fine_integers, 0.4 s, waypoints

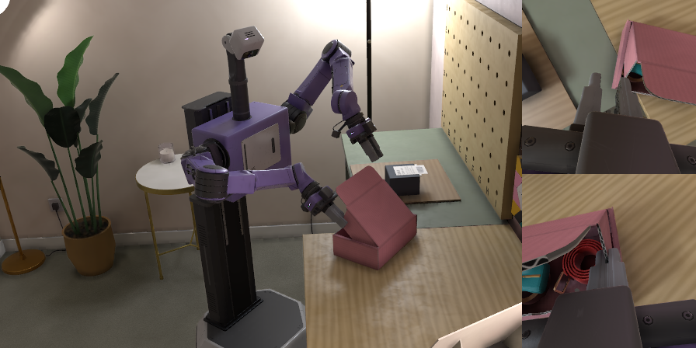R 526 -94 124, 84 0 -55, -1 -100 -1, 2. L 485 170 236, 57 2 -82, 3 -100 -1, 20. Base. Camera 1441 -1451 1063, -61 67 -42, 76 64 -8
52596,-9414,12443,-27567,211,-14927,176,48548,16975,23644,-29879,-392,-9259,1978,0,0,0

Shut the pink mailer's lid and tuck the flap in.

52674,-9462,12402,-27520,224,-14943,6,48140,5191,25895,-30423,-221,-7687,1978,-6,0,2
